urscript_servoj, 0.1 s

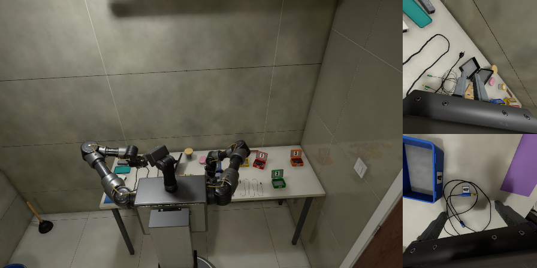R joints 91 28 -124 104 -54 -9 47, 492 -216 817, 6 4 -100, -89 -45 -7, 110. L joints 112 43 -110 139 -68 -40 34, 531 231 1067, 73 -15 -67, 32 -79 52, 16. Torso joints 753. Base. Camera -799 -166 2318, 79 0 -61, -3 -100 -4
servoj([1.5959, 0.4841, -2.1629, 1.8183, -0.9477, -0.1639, 0.8205]) # right
rq_move(0) # right
servoj([1.9540, 0.7567, -1.9182, 2.4231, -1.1803, -0.7014, 0.6018]) # left
rq_move(218) # left
set_torso([0.753])
set_base([0.000, 0.000, 0.0000])

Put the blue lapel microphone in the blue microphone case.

servoj([1.5930, 0.4599, -2.1600, 1.7784, -0.9565, -0.1368, 0.8136]) # right
servoj([1.9519, 0.7591, -1.9172, 2.4203, -1.1774, -0.7009, 0.5956]) # left
set_base([0.000, 0.000, -0.0001])
